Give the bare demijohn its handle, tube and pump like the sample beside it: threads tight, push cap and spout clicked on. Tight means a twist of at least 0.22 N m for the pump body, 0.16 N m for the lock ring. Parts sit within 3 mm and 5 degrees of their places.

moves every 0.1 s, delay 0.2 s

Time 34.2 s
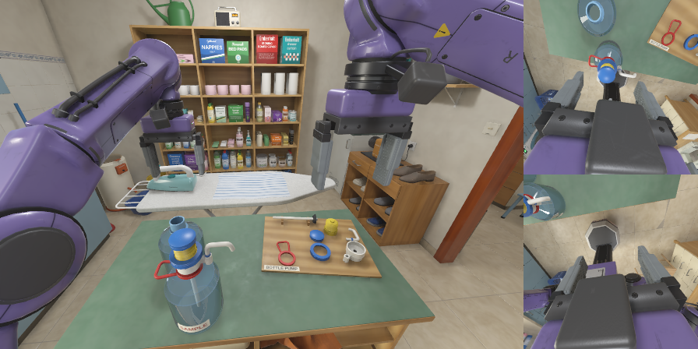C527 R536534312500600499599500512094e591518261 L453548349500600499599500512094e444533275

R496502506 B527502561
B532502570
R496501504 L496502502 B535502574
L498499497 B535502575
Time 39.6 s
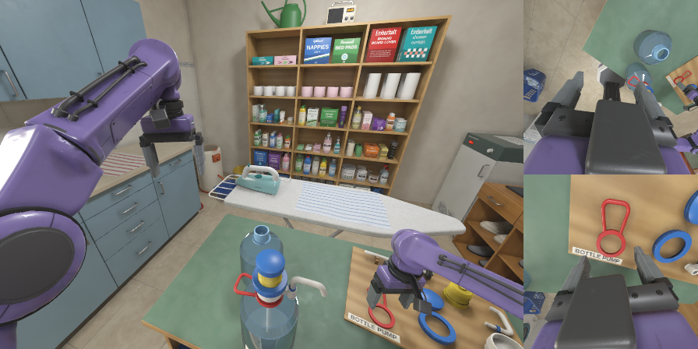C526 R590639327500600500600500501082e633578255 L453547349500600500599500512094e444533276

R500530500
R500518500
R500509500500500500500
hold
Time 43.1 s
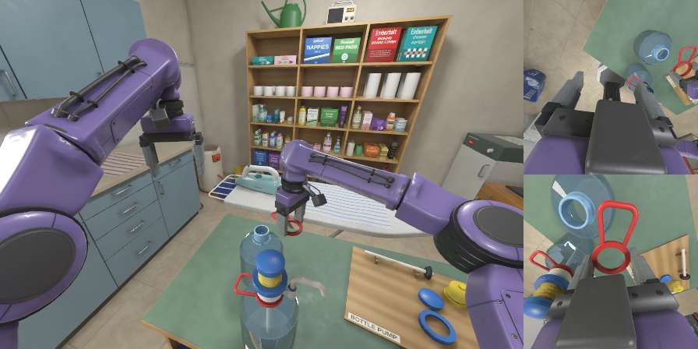C526 R523595357500600499572500570066e580549300 L453547349500600500599500512094e444533276

R469504507501492501500
R483503504
hold
hold
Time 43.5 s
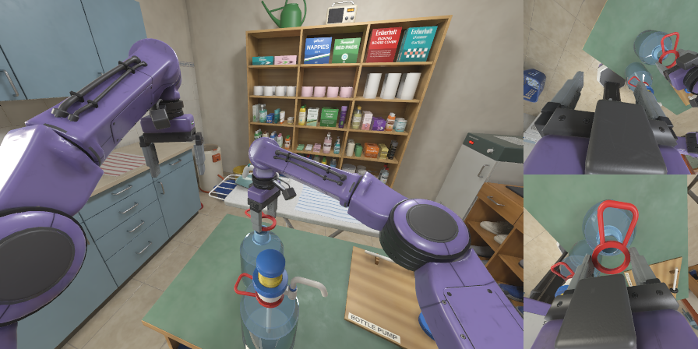C526 R503595361501600499559500581066e562551303 L453547349500600500599500512094e444533276

hold
hold
R501506501
R502511501
R502518502
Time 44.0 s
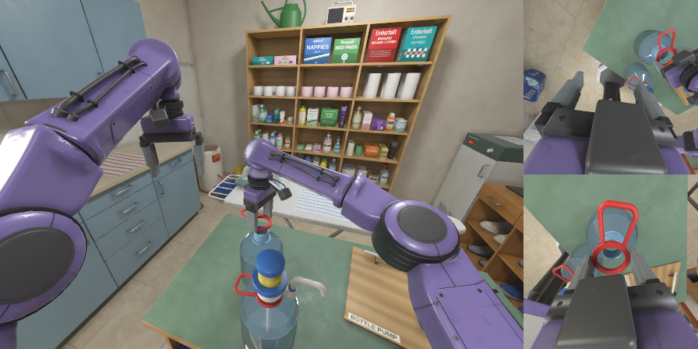C526 R501596362500600500557500582066e560552303 L453547349500600500599500512094e444533276

R502522502
R501523501
R500523500
R500521500
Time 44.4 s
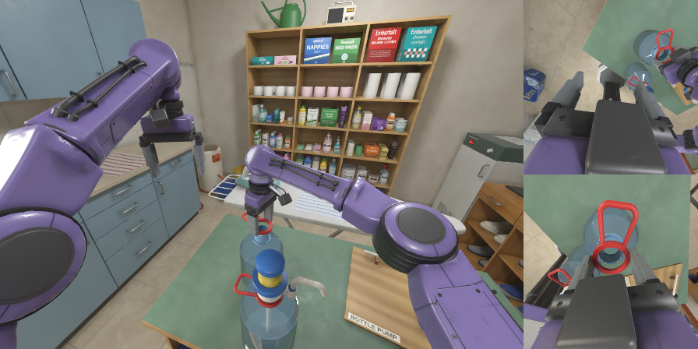C526 R502601362500600500557500582066e561553304 L453547349500600500599500512094e444533276

R500521500e504511504
R500518500
R500514500
R500509500
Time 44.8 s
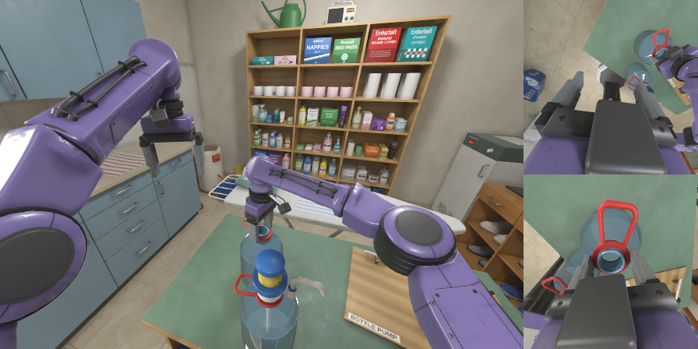C526 R502607362500600500557500582066e562556305 L453547349500600500599500512094e444533276

hold
hold
hold
R500500500500500500515
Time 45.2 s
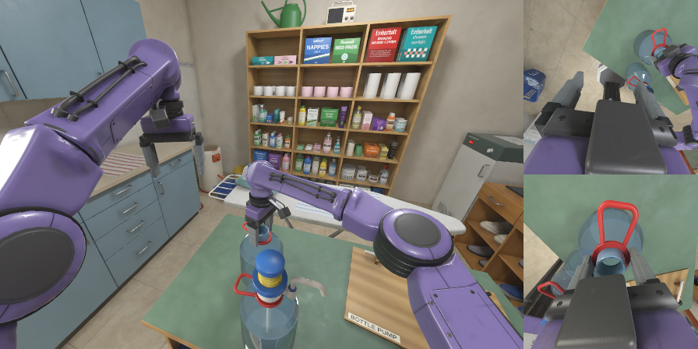C526 R502610362500600500557500582066e563558305 L453547349500600500599500512094e444533276

hold
hold
hold
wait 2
R500494499
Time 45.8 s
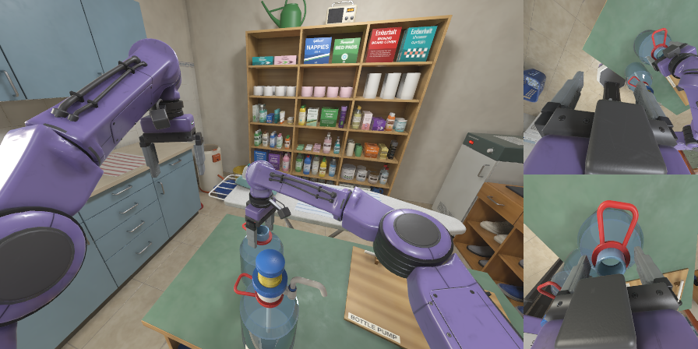C526 R502610362500600500557500582081e563558305 L453547349500600500599500512094e444533276

R500487500
R500476500
R500468500
R503469499500502499500
R508475499500505499500
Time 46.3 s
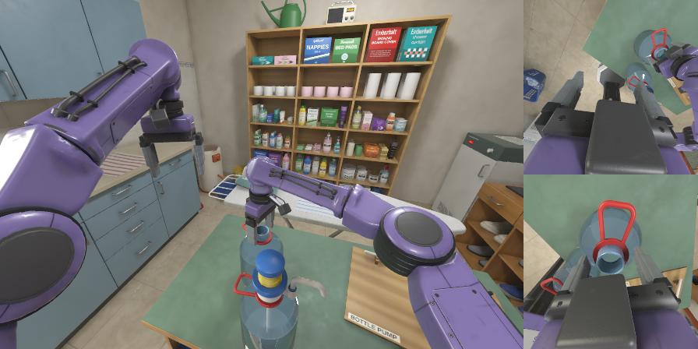C526 R502608362500600500557500582081e563557305 L453547349500600500599500512094e444533276

R520484500499511499500e511493497
R533490501498518498500e521495497
R550495501497527498500
R562498501496534497500
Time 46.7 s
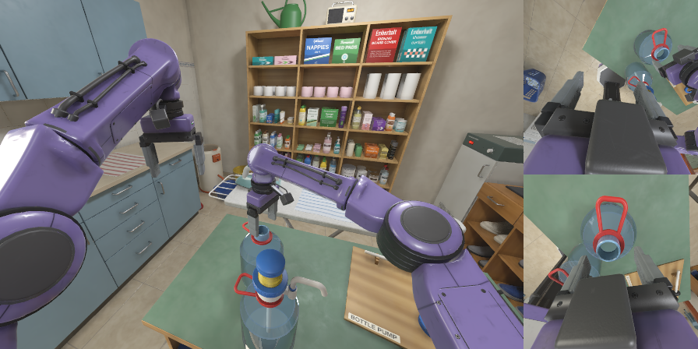C526 R503599362501600500561500580081e563552304 L453547349500600500599500512094e444533276

R571499500495540498500
R575500500494543498494e544492488
R577501499493544499500e544495487
R577503499493544499491e543498486
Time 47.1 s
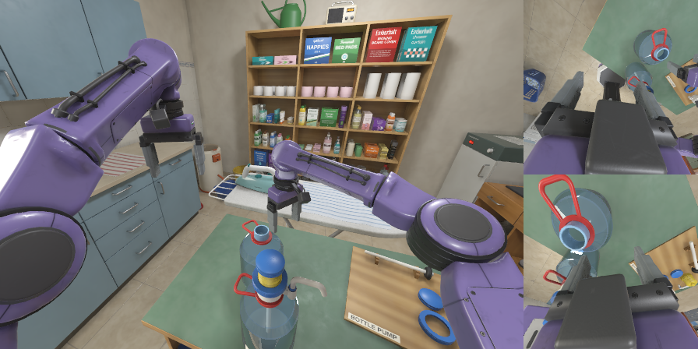C526 R523598363502600495585501552081e573550301 L453547349500600500599500512094e444533276

R577504499493543500500e542500484
R576505498493543500492e540501483
R576506497493543501500e539503482
R576507497494543502493e538505481
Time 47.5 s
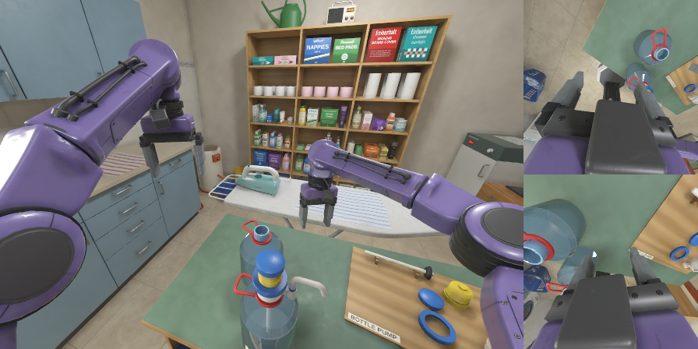C526 R546599363498599488600502508059e587549297 L453547349500600500599500512094e444533276

R576508496494543503500e538507480
R575509496495543504492e537509479
R575510495495543504500e535510479
R575511495495543504492e533512478
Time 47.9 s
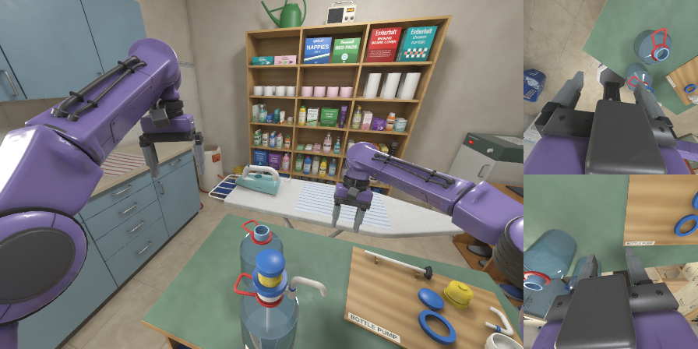C526 R569601362489598484593504463044e599550291 L453547349500600500599500512094e444533276

R575512494496542505500
R576513494496542505492
R576514494497542505500
R576516493498542506496
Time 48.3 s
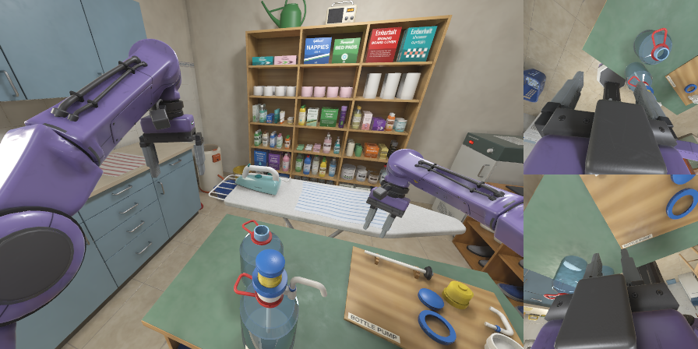C526 R592604360478597487567505426028e610553285 L453548349500600500599500512094e444533276

R575517494499542506500
R575519494500542506500e522520481
R574523494500542506500e519522483
R574527494501542506500
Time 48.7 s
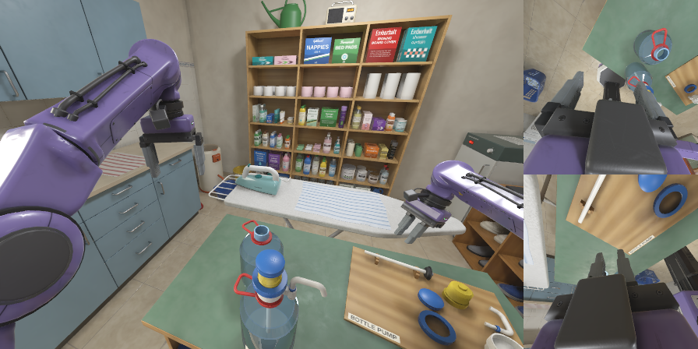C526 R615609359467594497527506404025e617558278 L453548349500600500599500512094e444532276

R571533495501541505500
R566539496502539505500
R554543497502533504500
R540544498502526503500
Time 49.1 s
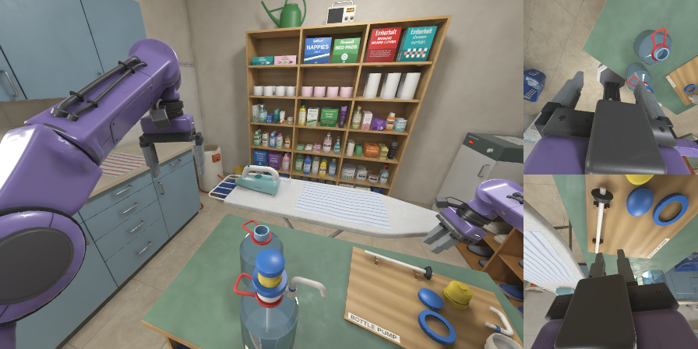C526 R637617357463592513483507402025e623564274 L453547349500600500599500512094e444532276

R525538499502518501500
R513529500
R505517501501505500500
hold
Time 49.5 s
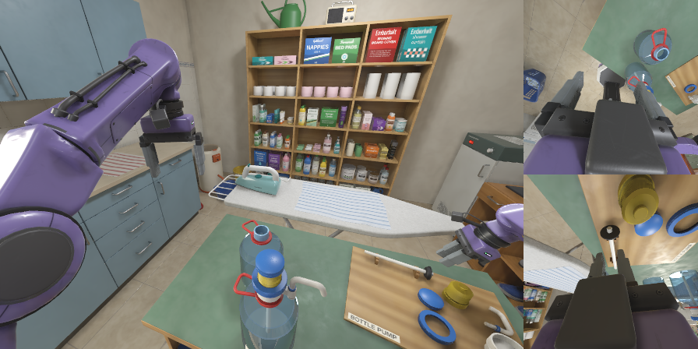C526 R649629356465591524458507409025e625570272 L453547349500600500599500512094e444533276

R500502500500501500500
hold
hold
R500500500
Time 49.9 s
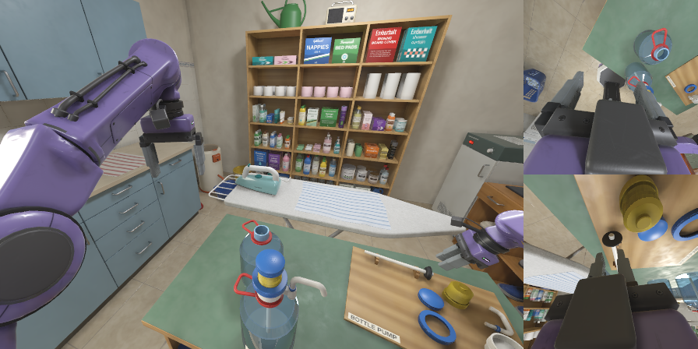C526 R651633357466590526454508412025e625571272 L453547349500600500599500512094e444532276

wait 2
R500507500
R501515499
R502528499
R503537499
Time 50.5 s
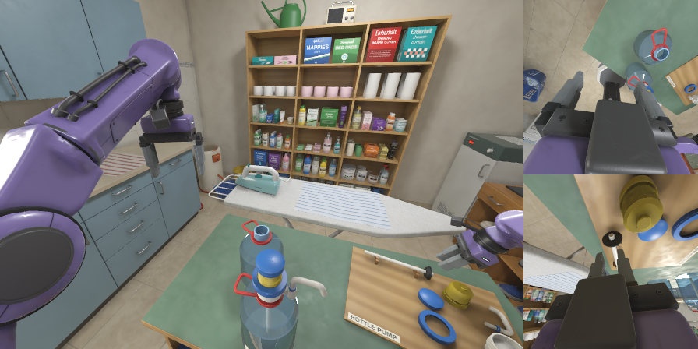C526 R651633357466590526454508412025e625571272 L453547349500600500599500512094e444533276

R502540499
R501537500
R499527501
R498517501
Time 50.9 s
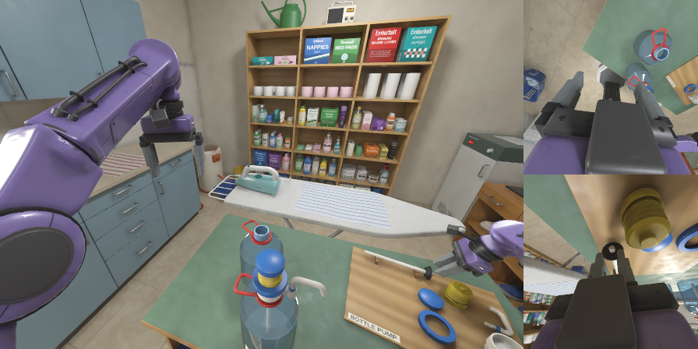C526 R651643356466590526454508412025e624575274 L453547349500600500599500512094e444532276

R498509501
hold
hold
hold
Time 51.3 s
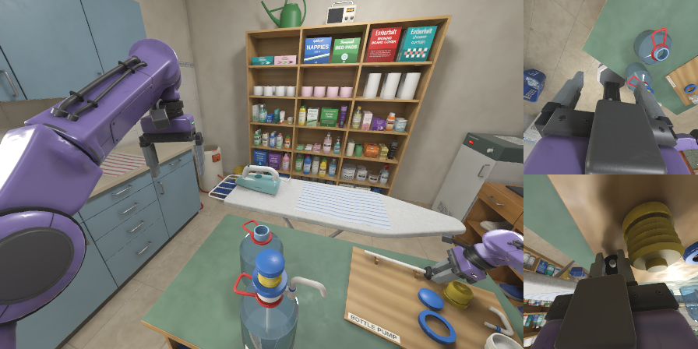C526 R651650357466590526454508412025e623578276 L453547349500600500599500512094e444532276

R500500500500500500475
hold
hold
hold
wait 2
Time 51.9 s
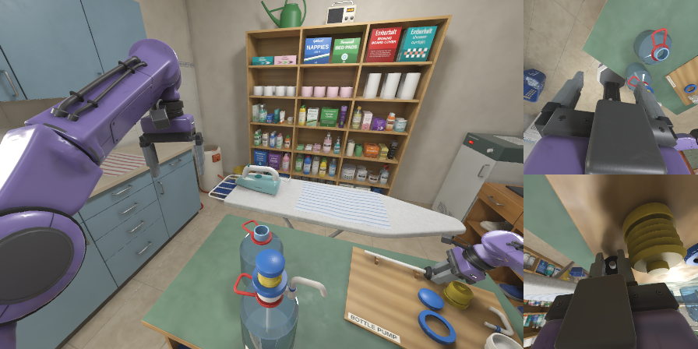C526 R651651357466590526454508412025e623578277 L453547349500600500599500512094e444533276

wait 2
R500493500
R500485500500499499500
R500469499499496498500
R500454498498492497500
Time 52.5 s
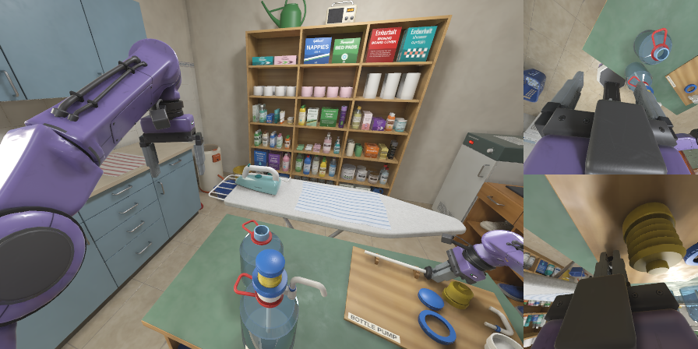C526 R651650357466590526454508412011e623578276 L453547349500600500599500512094e444533276

R500436498497488495500
R499423498497484493500e495476503
R495416497496479490500
R489415497496475488500
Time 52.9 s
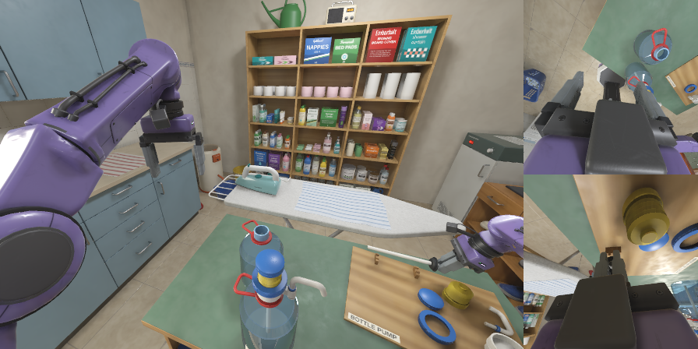C526 R651639356467592523460508409011e623573275 L453547349500600500599500512094e444533276

R478419497496470485500
R468425498497466484500
R457433499499463482500
R451439500500462481500
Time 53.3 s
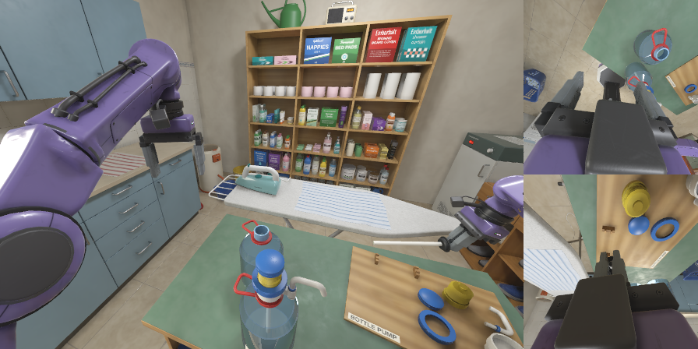C526 R648611356475596511488508401011e621564277 L453547349500600500599500512094e444532276

R446444501502461481500
R443448503504461481500e496476488
R441452504506460482500
R439454505508460483500
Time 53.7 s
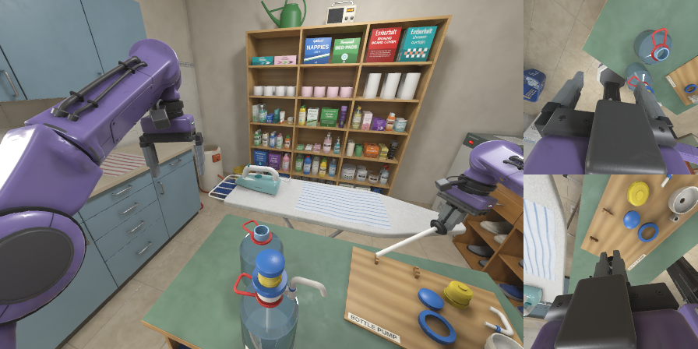C526 R633593356492600505529507404011e619553273 L453547349500600500599500512094e444532276

R437456506510460484500
R435457507512460485500
R433459507514460487500e496489495
R432460508515460488500e497492497
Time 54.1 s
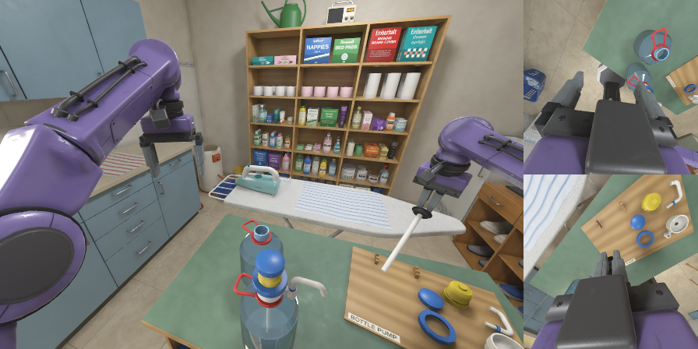C526 R615579358507599513566505425011e618547270 L453547349500600500599500512094e444533276

R431461508517460490500e497495499
R430462509517460492500e497495500
R428464508518460494500e497497502
R425465508519460496500e496498504
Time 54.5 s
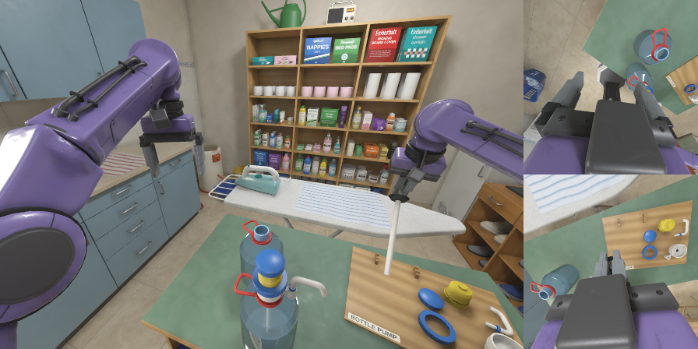C526 R594566360510594532592504460011e617544269 L453547349500600500599500512094e444533276

R423467507520460498500e497500505
R422468507520460500500e496501507
R421470506520460502500e496503510
R420472505520460504500e495505512
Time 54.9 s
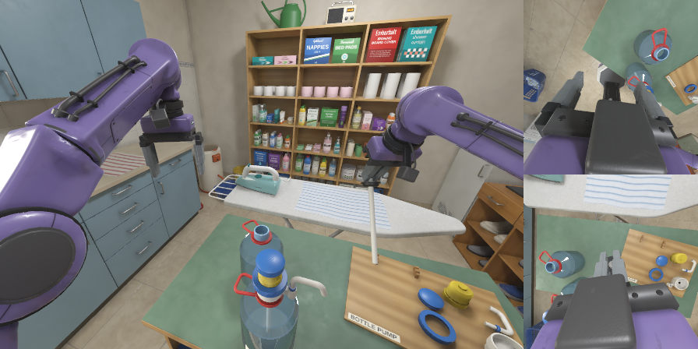C526 R574557362499587550600503497011e615542270 L453547349500600500599500512094e444533276

R418475504519459507500e494507515
R417478503518459509500e492508518
R416482502517459511500e489510522
R416485501516460513500e486513527
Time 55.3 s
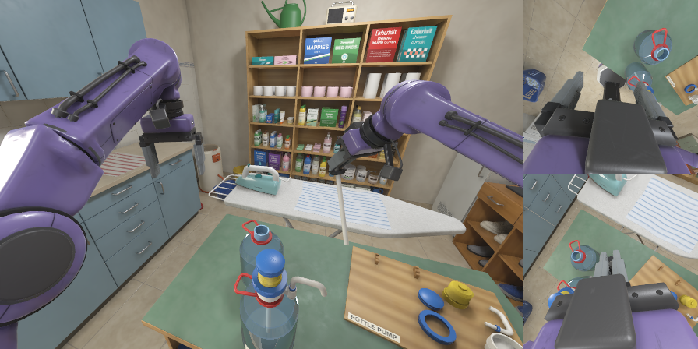C526 R550548364474575561592501539011e614543273 L453547349500600500599500512094e444533276

R416489499514460514500e483516531
R418493498513462515500e479519534
R426498497510466515500
R437501497508471514500
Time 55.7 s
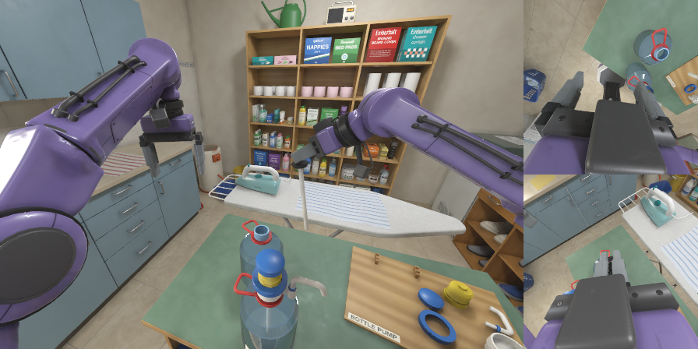C526 R521543364437558551563500577011e609546280 L453547349500600500599500512094e444533276

R454502498505479511500
R469502499503485508500
R483502499
hold
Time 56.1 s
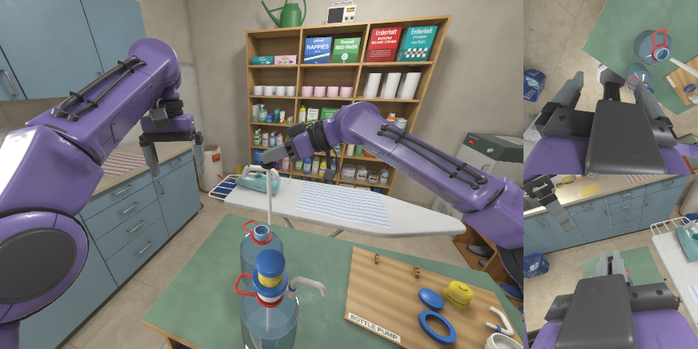C526 R502542363417545534538499593011e603551289 L453547349500600500599500512094e444533276

hold
R499500500
hold
hold
R500505500
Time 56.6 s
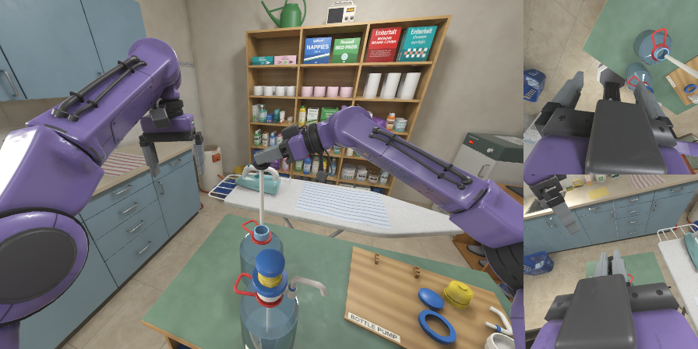C526 R499543363414542530533500594011e601553292 L453547349500600500599500512094e444533276

R500511500499500499500
R500521500
R500530500
R500542501
R500553500e513523500
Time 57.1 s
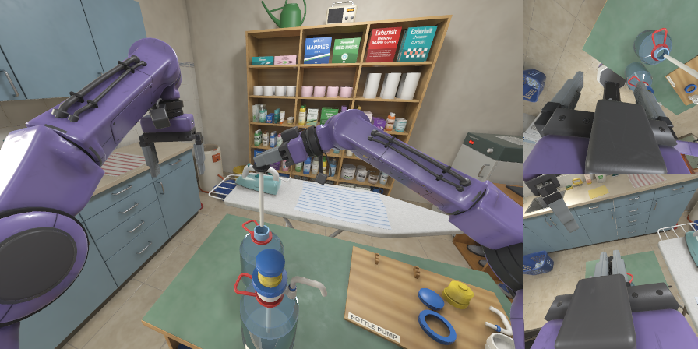C526 R499545363415543530533500594011e601554292 L453547349500600500599500512094e444533276

R500565500e514528500
R501571500e514531500
R501575500
R500576499
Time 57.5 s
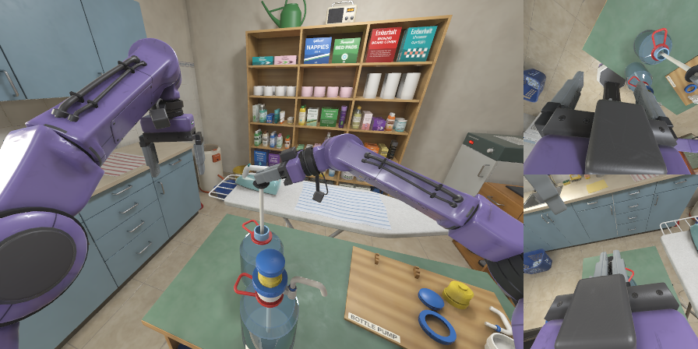C526 R499560363415543530533500594011e605560292 L453547349500600500599500512094e444533276

R500572499
R500566499
R500552500
R500538500
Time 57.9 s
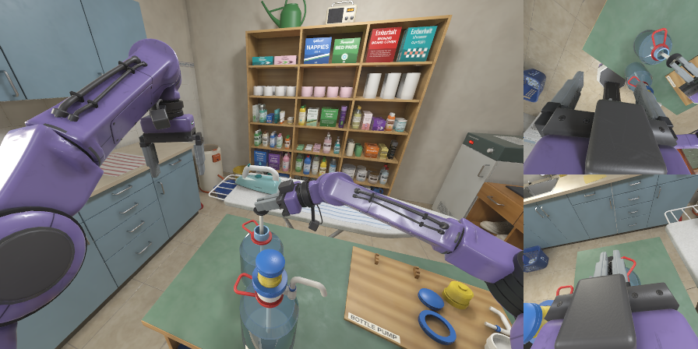C526 R499583363415543529533500594011e608569292 L453547349500600500599500512094e444533276

R500524499
R500515499
R500509499
hold
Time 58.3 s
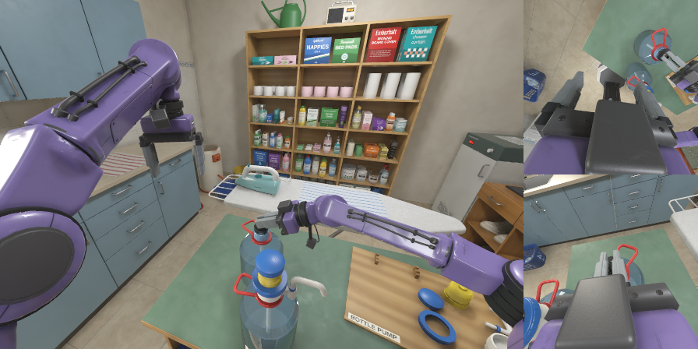C526 R499596363415543529533500594011e609574292 L453547349500600500599500512094e444533276

hold
hold
R500502500499500499519
hold
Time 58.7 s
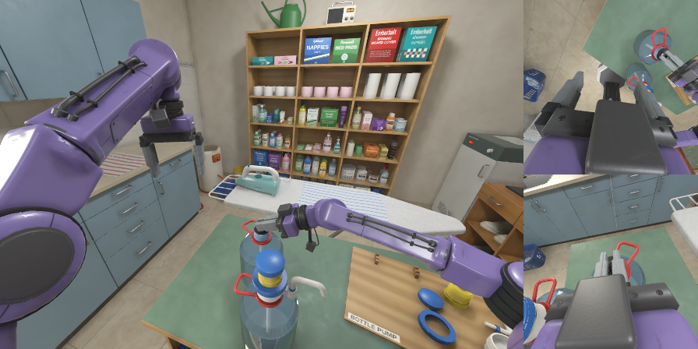C526 R499599363415543530533500594011e609575292 L453547349500600500599500512094e444533276

hold
hold
hold
hold
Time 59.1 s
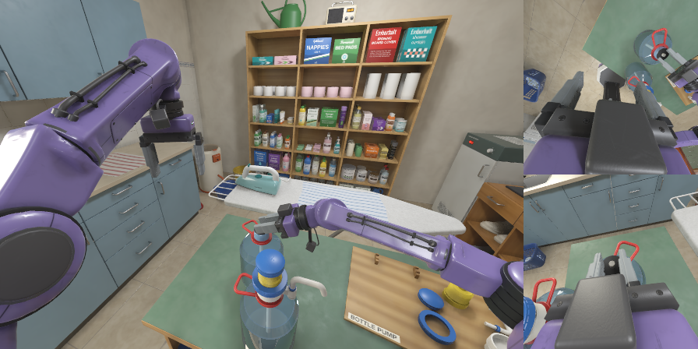C526 R499599363415543529533501594030e609574292 L453547349500600500599500512094e444533276

R502496499
R505490498e504501497
R509483497500500500500e505497495
R512479496e509497492
R518481495500503498500
R526487493499507496500
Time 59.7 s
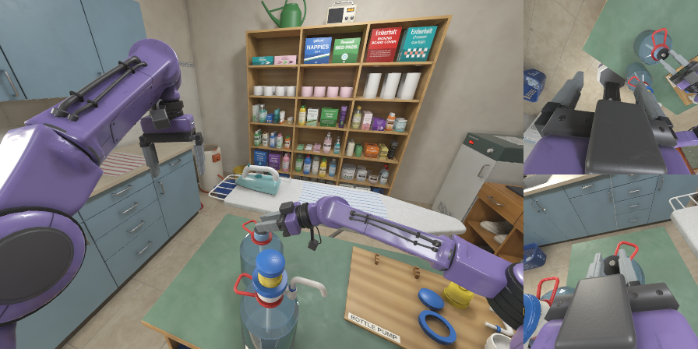C526 R501596363415544529533501594030e610574291 L453547349500600500599500512094e444532276

R540493491497513493500
R554498488495519491500
R568501485493524488500
R578503482492528487500e535497449
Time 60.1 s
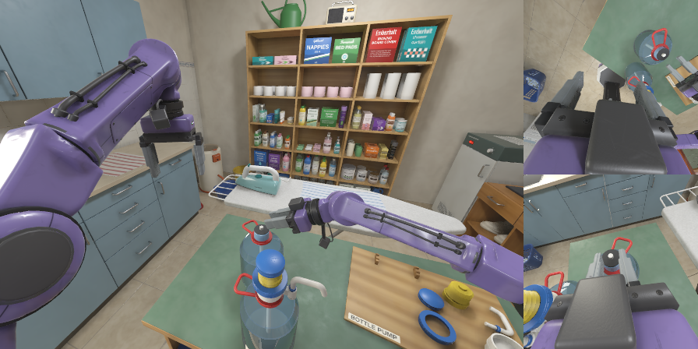C526 R509592361419548535540500592030e615571286 L453548349500600500599500512094e444532276

R584504480490530486500
R586506479489531487509
R587507478488531487500
R587509477487531488511
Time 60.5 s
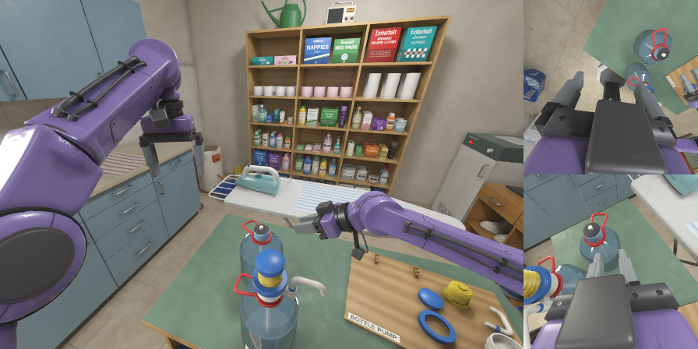C526 R532593355439561551564501577030e625568272 L453547349500600500599500512094e444533276

R587510474485531489500
R587511472484532490508
R586513470483532492500
R585514469483531493508
